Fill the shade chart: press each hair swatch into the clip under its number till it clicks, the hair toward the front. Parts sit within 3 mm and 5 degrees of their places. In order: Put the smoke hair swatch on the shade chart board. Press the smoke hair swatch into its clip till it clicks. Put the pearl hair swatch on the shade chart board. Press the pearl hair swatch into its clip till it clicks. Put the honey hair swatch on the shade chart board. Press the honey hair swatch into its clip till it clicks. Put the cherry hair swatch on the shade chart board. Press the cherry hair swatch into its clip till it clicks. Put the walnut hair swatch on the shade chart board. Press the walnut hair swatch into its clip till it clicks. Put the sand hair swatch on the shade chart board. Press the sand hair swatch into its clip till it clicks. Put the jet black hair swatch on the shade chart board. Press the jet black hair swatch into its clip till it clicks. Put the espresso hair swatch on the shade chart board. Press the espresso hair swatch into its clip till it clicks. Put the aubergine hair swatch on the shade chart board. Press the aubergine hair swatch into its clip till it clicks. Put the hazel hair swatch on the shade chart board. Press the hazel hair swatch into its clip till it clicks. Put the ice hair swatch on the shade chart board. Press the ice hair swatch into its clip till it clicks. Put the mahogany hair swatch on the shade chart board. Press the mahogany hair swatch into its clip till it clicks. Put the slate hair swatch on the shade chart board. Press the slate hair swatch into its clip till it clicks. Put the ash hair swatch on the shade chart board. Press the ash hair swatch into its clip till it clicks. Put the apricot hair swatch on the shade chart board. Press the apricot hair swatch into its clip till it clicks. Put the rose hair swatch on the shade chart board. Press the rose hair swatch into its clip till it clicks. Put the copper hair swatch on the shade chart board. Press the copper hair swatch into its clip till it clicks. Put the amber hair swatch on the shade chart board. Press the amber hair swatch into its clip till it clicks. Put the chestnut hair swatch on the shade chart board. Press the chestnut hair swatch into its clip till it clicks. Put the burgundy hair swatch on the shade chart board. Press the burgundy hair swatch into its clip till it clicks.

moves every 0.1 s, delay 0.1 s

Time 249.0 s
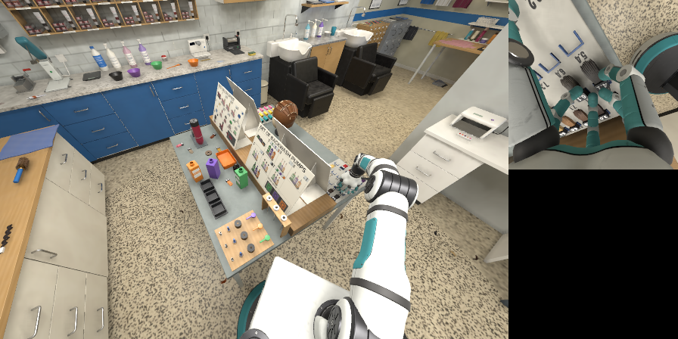C550 R637716394500600500414500448091t500381627i525492647m508517642r486518646l474492646e597601316 E525550

R497508496m510499504l500500501
Rm510498504l500501502
Ri499500499m510498504l499503503
R500508497i497501498m509500504l497504503
Rm508504505l493504503
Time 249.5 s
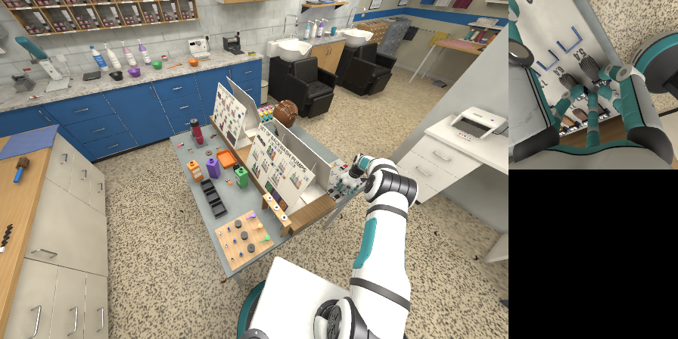C550 R636717394500600500414500449088t500381627i526491647m511511641r486518646l478491646e597601316 E525550

R500507497i496502497m507507505l490503502
R499502497i495503498m505512506l489502501
R499496497m504515506l492501500
R500491499i499501500m502516506l493499499
R502488500i502499502m501515505l497495499
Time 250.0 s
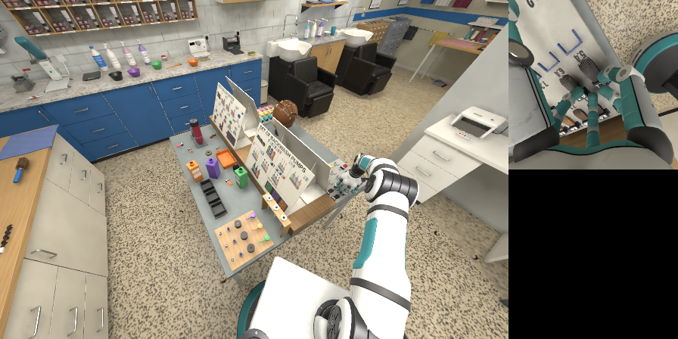C550 R636716393500600500414500449091t500381627i522493645m512515643r486518646l472495647e597600316 E525550

R503491501i503498502m500504503l502497500
Rm500495500l504498500
R501500499i502499500m500491499l505500500
hold
R500499499i501500500l502501500
